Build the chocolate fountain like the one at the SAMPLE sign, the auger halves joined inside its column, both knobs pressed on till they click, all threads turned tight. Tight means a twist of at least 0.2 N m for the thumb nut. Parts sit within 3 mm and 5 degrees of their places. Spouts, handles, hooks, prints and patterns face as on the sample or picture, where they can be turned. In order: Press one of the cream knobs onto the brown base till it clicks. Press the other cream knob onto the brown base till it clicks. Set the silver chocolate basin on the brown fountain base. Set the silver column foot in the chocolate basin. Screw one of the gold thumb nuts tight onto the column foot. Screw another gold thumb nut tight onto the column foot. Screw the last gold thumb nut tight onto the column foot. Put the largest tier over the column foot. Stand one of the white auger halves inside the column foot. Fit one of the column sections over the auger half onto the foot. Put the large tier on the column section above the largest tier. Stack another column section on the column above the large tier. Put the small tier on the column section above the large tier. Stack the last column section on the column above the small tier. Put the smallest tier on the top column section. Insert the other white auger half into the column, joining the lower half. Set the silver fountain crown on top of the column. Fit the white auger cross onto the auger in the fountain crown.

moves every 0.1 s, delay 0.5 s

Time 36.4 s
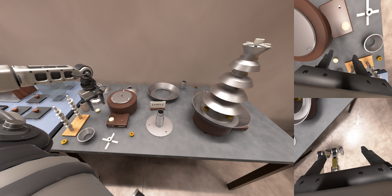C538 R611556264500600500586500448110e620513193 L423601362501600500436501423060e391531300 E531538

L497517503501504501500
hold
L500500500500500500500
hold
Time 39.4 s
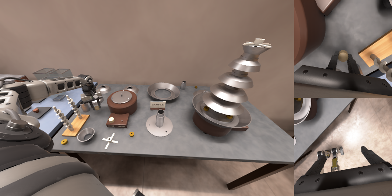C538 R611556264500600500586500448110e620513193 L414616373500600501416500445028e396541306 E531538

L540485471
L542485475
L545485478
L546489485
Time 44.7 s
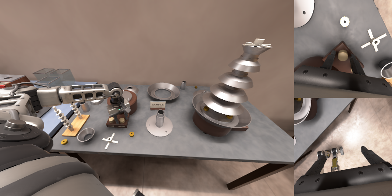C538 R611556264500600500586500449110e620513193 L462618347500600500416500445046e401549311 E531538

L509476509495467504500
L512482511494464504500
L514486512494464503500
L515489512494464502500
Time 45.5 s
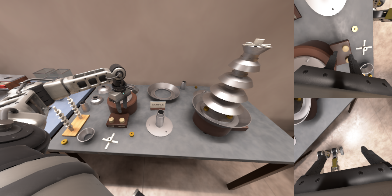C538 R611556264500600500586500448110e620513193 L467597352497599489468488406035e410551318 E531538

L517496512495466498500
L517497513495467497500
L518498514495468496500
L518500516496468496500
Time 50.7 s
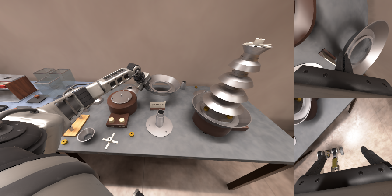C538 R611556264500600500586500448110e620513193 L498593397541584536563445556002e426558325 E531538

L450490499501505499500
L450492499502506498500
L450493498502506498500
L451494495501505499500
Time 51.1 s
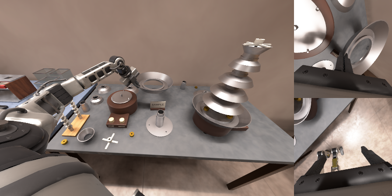C538 R611556264500600500586500448110e620513193 L480585393544584532567446551002e411552318 E531538

L452495491500506499500
L453495487501506499500
L455497480501506499500
L460501475500507499500
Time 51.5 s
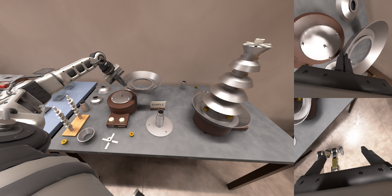C538 R611556264500600500586500448110e620513193 L455582392547584527572446543002e401545311 E531538

L473509479500506499500
L486514487500504499500
L495510493
hold
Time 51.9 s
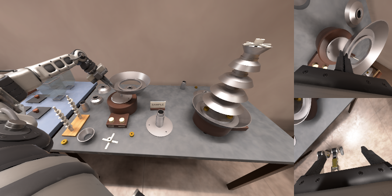C538 R611556264500600500586500448110e620513193 L437581387549584522576446536002e393533303 E531538

hold
hold
L501497500501500496500
hold
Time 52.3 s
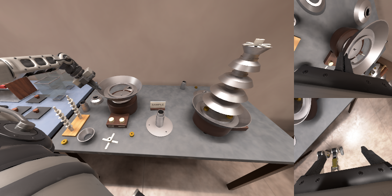C538 R611556264500600500586500448110e620513193 L426586379549585517580448530002e390525299 E531538

L501502501501500496500
L502510502501500494500
L502517502501500493500
L502519501
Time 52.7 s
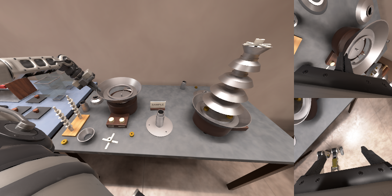C538 R611556264500600500586500448110e620513193 L426586378550585517579447530002e390525298 E531538

L501517500
L501511500
L501507500
L501506500
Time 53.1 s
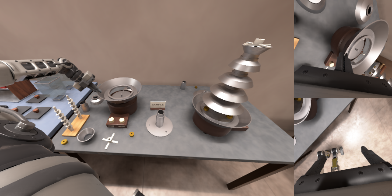C538 R611556264500600500586500449110e620513193 L426592379555582518576443530002e391527299 E531538

L501506500
hold
hold
hold
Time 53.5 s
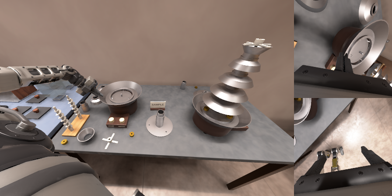C538 R611556264500600500586500448110e620513193 L426597379555582518576442530002e391530301 E531538

L501494500501500497500
L502489500
L502485501501500496500
L502486501501500495500
L500491501
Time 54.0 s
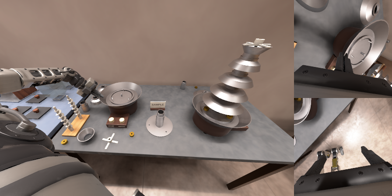C538 R611556264500600500586500448110e620513193 L426599379554582518576443530002e391531301 E531538

hold
hold
L501498500
hold
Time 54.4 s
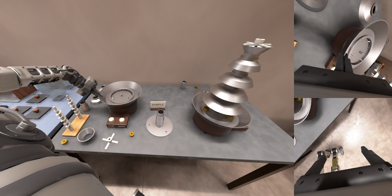C538 R611556264500600500586500448110e620513193 L427595379556581518575441530002e391529300 E531538

L500499500501500500500
L499501500500500502500
L500503500
L501507499
L501508500
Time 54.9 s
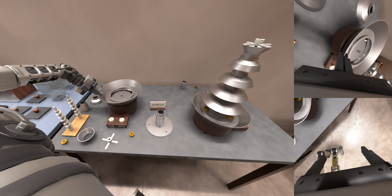C538 R611556264500600500586500449110e620513193 L427594379556581518575441530002e391528300 E531538

L501507500
L501503500
L500500500
hold
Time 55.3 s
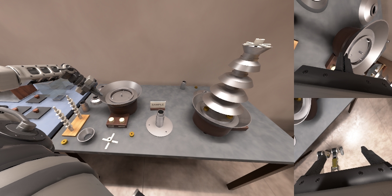C538 R611556264500600500586500449110e620513193 L426597379553583518577444530002e391529300 E531538

L500499500500500499500
hold
hold
L501501500500501501528
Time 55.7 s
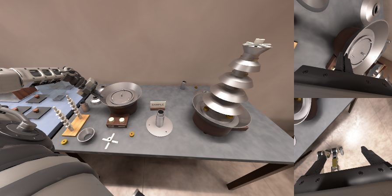C538 R611556264500600500586500449110e620513193 L426599379554582518577444530002e391530301 E531538

hold
L501501500
hold
hold
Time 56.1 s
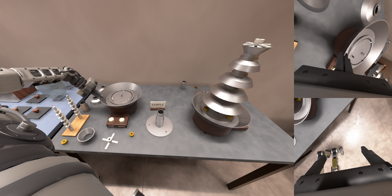C538 R611556264500600500586500448110e620513193 L426599379553583517577445531002e391530301 E531538

hold
L493490498
L487479496
L486471493502501502500
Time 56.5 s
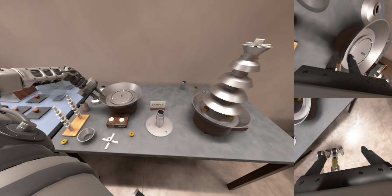C538 R611556264500600500586500448110e620513193 L427599379552583517578445530030e391531301 E531538

L489471492503502503500
L493481495502501503500e496489490
L498494498e496504493
Le497509497
hold
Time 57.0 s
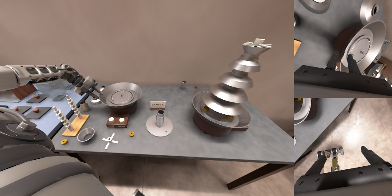C538 R611556264500600500586500448110e620513193 L423593378552584517578445530030e390524298 E531538

Le498509499
hold
Le498509498
L499501500500500500500
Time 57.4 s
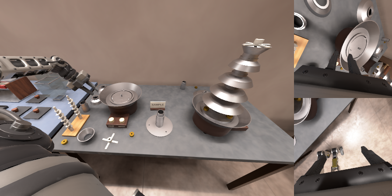C538 R611556264500600500586500449110e620513193 L420586376549585519580447527030e389523295 E531538

Le499506500
Le499506500
L501499500e498507498
Le498508499
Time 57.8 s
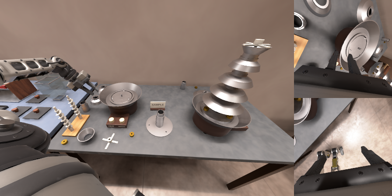C538 R611556264500600500586500448110e620513193 L420587376549585519580447527030e388527294 E531538

L503499499501501501540
L518493493504503505540
L534487488507504509532
L544489486509505510500e496498492
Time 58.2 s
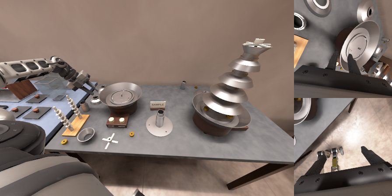C538 R611556264500600500586500448110e620513193 L420586376550585519580447527030e387529294 E531538

L548495487508505509500e499503499
L550498487507504508500
L550499487507504507500
L550500487507504507500
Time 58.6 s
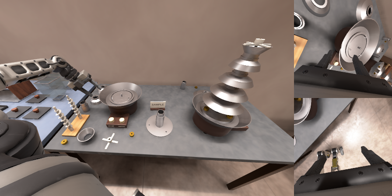C538 R611556264500600500586500449110e620513193 L426584374546586521584450523070e386529291 E531538

L550501487507504507500
L549502487507504506500
L549501487507504506500
L549501487507503507500
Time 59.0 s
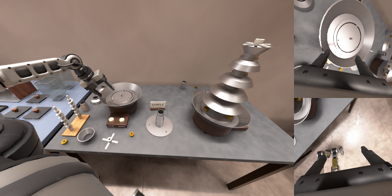C538 R611556264500600500586500448110e620513193 L447582368535589529591460511080e387530293 E531538

L550502487507503507500
L550503486508504506500
L549503486508504506500e543510534
L549504486509504507500e551510533
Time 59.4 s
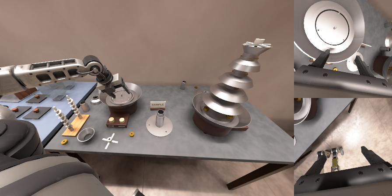C538 R611556264500600500586500449110e620513193 L469582362528588537595469501080e394534305 E531538

L549506487509505507500e555512528
L547513489510505507500e557511522
L543518492511505507500e554510516
L531521497509505506500
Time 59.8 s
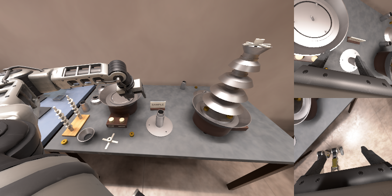C538 R611556264500600500586500448110e620513193 L492583356521586546598480493080e412540321 E531538

L518521502506503504500
L507514503503502502500
hold
hold
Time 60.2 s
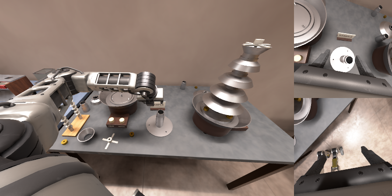C538 R611556264500600500586500449110e620513193 L513588351515580558598493484080e436545332 E531538

L499500500500500500500
L500502500
L500510500
L500520499
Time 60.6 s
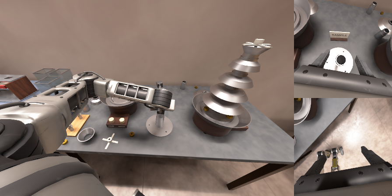C538 R611556264500600500586500448110e620513193 L520595351514576563598500480080e442548332 E531538

L499526499
L499528499
L500526499499500501500
L500521500
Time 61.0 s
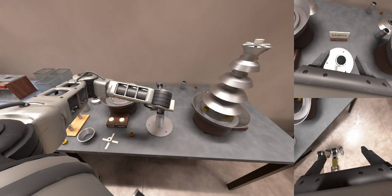C538 R611556264500600500586500448110e620513193 L520595351514576563598500480080e442549332 E531538

L500516500500500500500
L500512499
L500506500
L500502500
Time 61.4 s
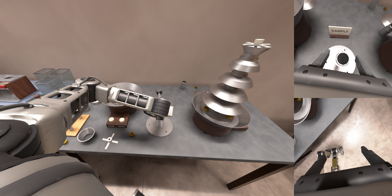C538 R611556264500600500586500449110e620513193 L520607351513576563598500480080e443555331 E531538

hold
L500500500500500500460
L500499500500500500460
L500499500500500500460
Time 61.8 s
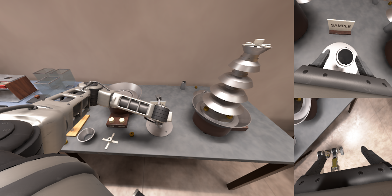C538 R611556264500600500586500448110e620513193 L520614351513577563598500480080e443557330 E531538

L500499500500500500490
L500499500500500500490
L500499500500500500490
hold
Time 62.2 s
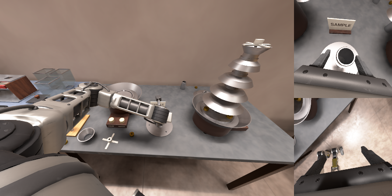C538 R611556264500600500586500448110e620513193 L520614351513577563598500480046e443557330 E531538

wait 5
L500498501
Le501495502
hold
hold
hold
L500487498
L498475498500499500500
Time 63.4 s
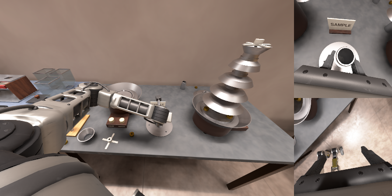C538 R611556264500600500586500448110e620513193 L520614351513577563598500480046e443556330 E531538

L494463498501498500500
L489456495501497500500
L483452495500497500500
L478453496500497500500
